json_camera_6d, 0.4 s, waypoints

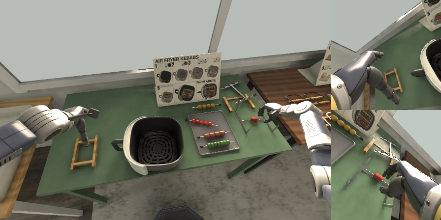R 553 44 839, 0 60 80, -11 -79 60, 30, tips 14 24 124, 23 69 125, 6 69 125, -10 40 66, -21 39 60. L -304 67 574, 0 60 80, 31 76 -57, 96, tips 17 30 115, 23 -122 117, 4 -123 122, -14 -122 116, -34 -117 93. Base. Camera 1573, 0 -60 -80
{"right": {"position": [0.553, 0.044, 0.839], "rotation": [-0.994, 0.087, -0.072, -0.113, -0.792, 0.600], "gripper": 0.030, "thumb": [0.014, 0.024, 0.124], "index": [0.023, 0.069, 0.125], "middle": [0.006, 0.069, 0.125], "ring": [-0.010, 0.040, 0.066], "little": [-0.021, 0.039, 0.060]}, "left": {"position": [-0.304, 0.067, 0.574], "rotation": [0.951, -0.248, 0.187, 0.310, 0.760, -0.571], "gripper": 0.096, "thumb": [0.017, 0.030, 0.115], "index": [0.023, -0.122, 0.117], "middle": [0.004, -0.123, 0.122], "ring": [-0.014, -0.122, 0.116], "little": [-0.034, -0.117, 0.093]}, "base": [0.000, 0.000, 0.000]}

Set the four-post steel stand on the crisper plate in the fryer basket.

{"right": {"position": [0.542, 0.024, 0.854], "rotation": [-0.996, 0.074, -0.049, -0.088, -0.795, 0.600], "gripper": 0.030, "thumb": [0.015, 0.024, 0.125], "index": [0.023, 0.069, 0.126], "middle": [0.006, 0.069, 0.126], "ring": [-0.010, 0.040, 0.066], "little": [-0.021, 0.039, 0.060]}, "left": {"position": [-0.304, 0.067, 0.574], "rotation": [0.951, -0.248, 0.186, 0.310, 0.759, -0.572], "gripper": 0.096, "thumb": [0.017, 0.031, 0.114], "index": [0.023, -0.124, 0.114], "middle": [0.004, -0.122, 0.122], "ring": [-0.014, -0.122, 0.116], "little": [-0.034, -0.117, 0.093]}, "base": [0.000, 0.000, 0.000]}
